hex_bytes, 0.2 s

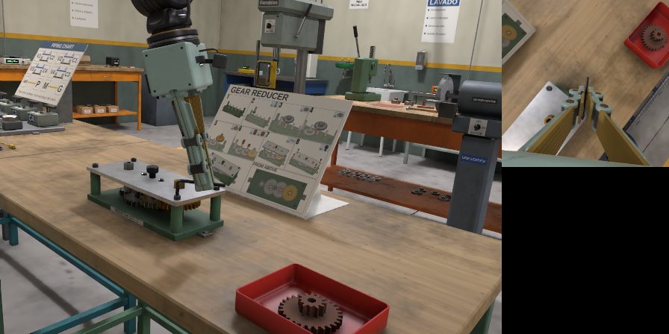R -72 228 809, 26 97 -3, -17 1 -99, 4. Base. Camera 356, 2 24 97, 100 -7 0

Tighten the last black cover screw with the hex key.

8007CD802846807716E42800800800
